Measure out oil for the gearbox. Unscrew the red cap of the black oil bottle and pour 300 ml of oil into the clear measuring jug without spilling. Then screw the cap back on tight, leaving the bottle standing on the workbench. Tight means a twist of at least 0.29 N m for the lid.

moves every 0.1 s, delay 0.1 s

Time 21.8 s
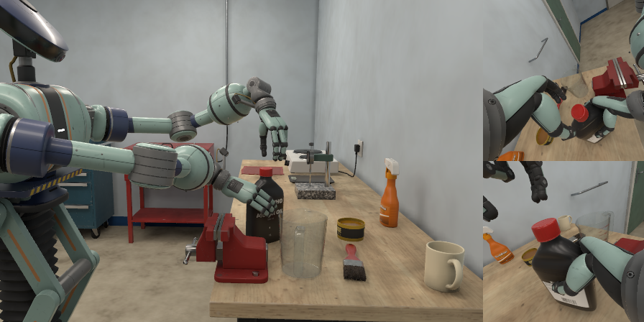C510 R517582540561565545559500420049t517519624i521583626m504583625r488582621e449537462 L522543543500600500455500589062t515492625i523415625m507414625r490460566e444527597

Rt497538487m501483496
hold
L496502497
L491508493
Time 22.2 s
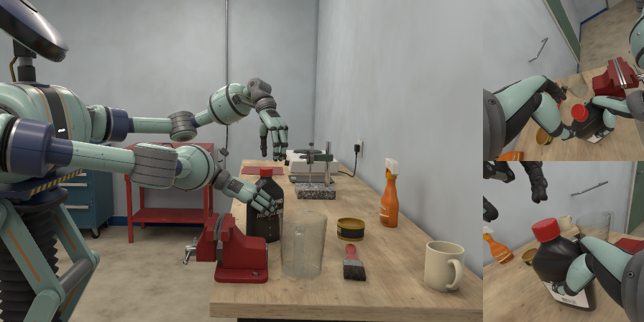C510 R518582540561565545559500420049t517518625i521583626m504582625r488582621e449537462 L522543543500600500455500589062t515492625i523415626m507414625r490460566e444527597

L488515492501500500500
L488519493t501494500i500503500m500503500
Rt496538486r501493500 L491520494t500499500i500501500m500502500
L495519497t500497500i500503500m500504500
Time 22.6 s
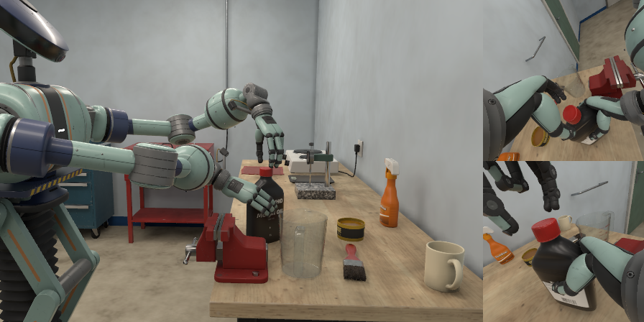C510 R518582540561565545559500420049t517518625i521583626m504583625r488582621e449537462 L519550540500600501455499589058t515489625i523416626m507415625r490460566e442532600

L498513499t500488499i500506500m499506499r500500499e503504494
L499506500t500499500i500501500m500501500r500500501
Lt500495500i500503500m500503500r499500500
Lt500505500i500499500m500499500r500500501
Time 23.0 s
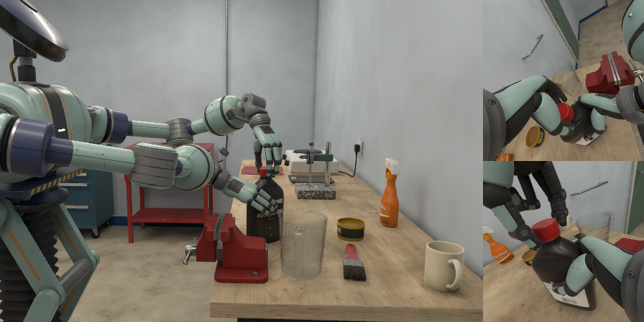C510 R518582540561565545559500420049t516518624i521583626m504583625r488582622e449537462 L518555539500600501455499589049t515484624i523419626m506419625r490460566e441533601

Lt500497500i500504500m500504500
Rt496538486 Lt500496500i500505500m500505500
hold
Lt500496500i500505500m500505500
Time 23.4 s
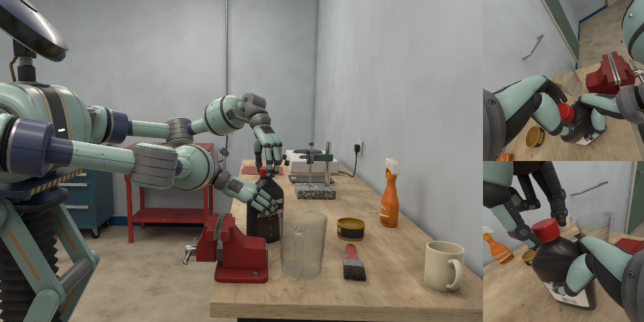C510 R518582540561565545559500420049t516518624i521583626m504583625r488582622e449537462 L518555539500600501455499589043t515482624i523424626m506423625r490460566e441533601

Lt500496500i500505500m500505500
Lt500496500i500506500m500505500
Lt500501500i500506500m500505500
Li500506500m500499500
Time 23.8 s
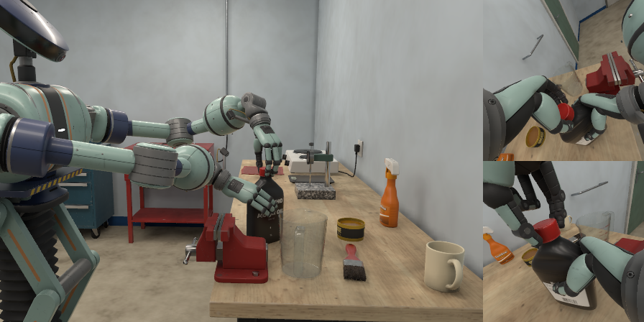C510 R518582540561565545559500420049t516518624i521583626m504583625r488583622e449537462 L518555539500600501455499589035t515479625i523430626m506428625r490460566e441533601

Lt500492499i500503499m500503499
Lt502475494i499509497m500509497r500500497
Lt502470491i498514495m499514495
Lr500500497
